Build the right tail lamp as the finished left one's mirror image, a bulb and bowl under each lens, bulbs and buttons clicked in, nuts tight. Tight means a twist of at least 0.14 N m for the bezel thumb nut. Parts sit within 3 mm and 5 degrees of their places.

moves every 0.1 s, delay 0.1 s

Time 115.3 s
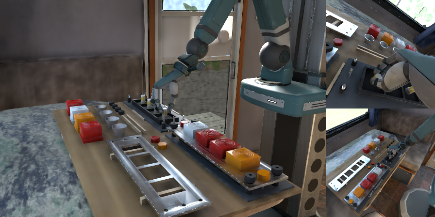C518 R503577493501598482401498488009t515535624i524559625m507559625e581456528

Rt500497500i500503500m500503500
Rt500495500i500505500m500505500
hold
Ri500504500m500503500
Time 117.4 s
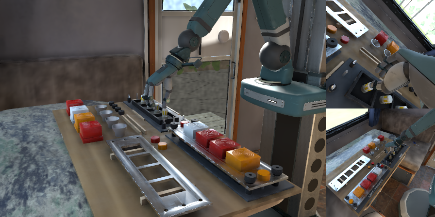C518 R497572491500600500407500464021t515529624i524565625m507565625e580456527

R501517501t499498501
R500519501
R500520501
R500521501t501498501
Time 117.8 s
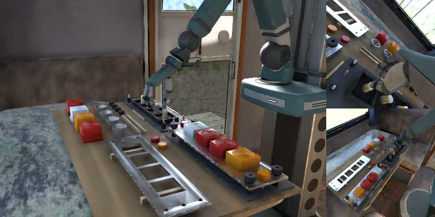C518 R497573491500600500407500464021t514529624i524565625m507565625e579457527

hold
hold
hold
R500513501t502498502
R500505501
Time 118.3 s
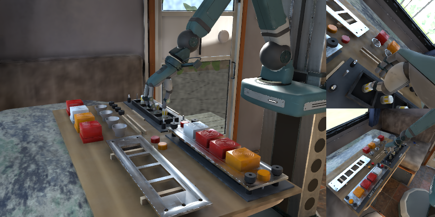C518 R497573491501600500407501464022t514529623i524565625m507565625e579457527

R500492501
R498479500499501502500t502491502i499506500m500506500
R489473491496503501500t501484500i499515500m500515500
R478478481494506500500t500487499
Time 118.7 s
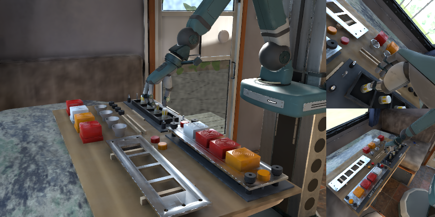C518 R497569491501600500407501464026t516526625i524566625m507567625e582456528

R468489472491508499500t499492499i500509500
R464495468490510499500
R462499467489511498500
R462501466489511498500
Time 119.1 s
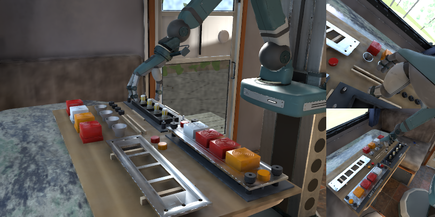C518 R486563481502599489403499474052t515513625i524580626m507580625e577458525

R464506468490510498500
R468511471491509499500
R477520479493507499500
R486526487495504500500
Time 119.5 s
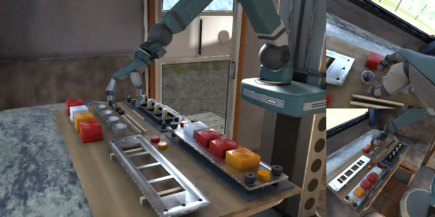C518 R471565467503597475401500488052t515513625i524580626m507580625e564466518

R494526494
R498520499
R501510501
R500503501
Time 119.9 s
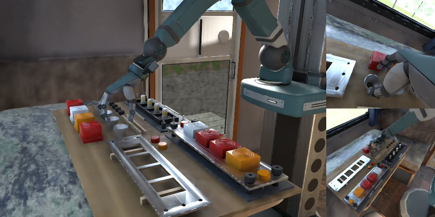C518 R467574463502596471400500492052t515513625i524580626m507580625e558471514

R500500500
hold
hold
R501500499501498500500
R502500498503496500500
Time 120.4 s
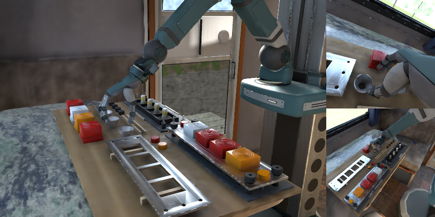C518 R467575463502596471400500492052t515513625i524580626m507580625e558472514

R503500496505493501500
R504500494507490502500
R505500493508487503500
R506500492509486503500
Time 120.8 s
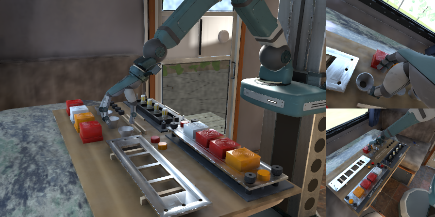C518 R469575462503597478402499483052t515513625i524580626m507580625e558472513

R507499491509486502500
R506499492509486502500
R506500493508487502500
R505500493507488502500
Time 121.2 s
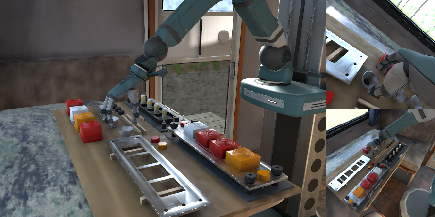C518 R471575459502600491407499464052t515513625i524580626m507580625e558472512

R504500494505491502500
R503500497503494501500
hold
hold
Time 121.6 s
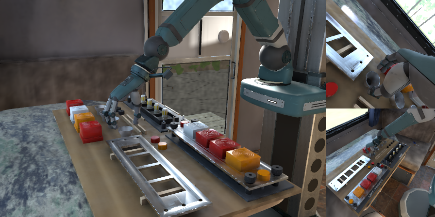C518 R473575458500600500413500451052t515513625i524580626m507580625e559472511

R500500499500500500500
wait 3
R500501500
R500503500
R500505500
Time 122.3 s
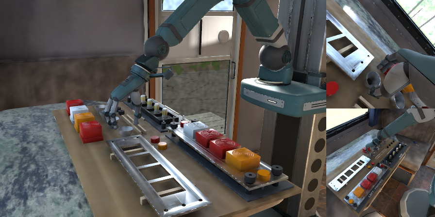C518 R473575457500600500413500451052t515513625i524580626m507580625e559472510

R500508500
R500510500
R500508500
R500505500
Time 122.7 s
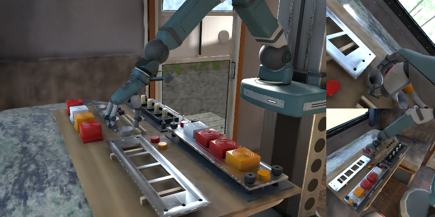C518 R473578457500600500413500451052t515513625i524580626m507580625e558473510

hold
hold
Rt500506500i500495500m500495500
hold
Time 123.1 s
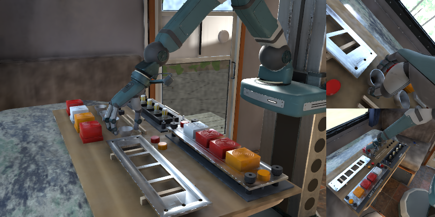C518 R473580457500600500413500451052t515513625i524580626m507580625e557474510

Rt500506500i500495500m500495500
Rt500505500i500494500m500495500
Rt500505500m500495500
Rt500500499i500500499m500495500
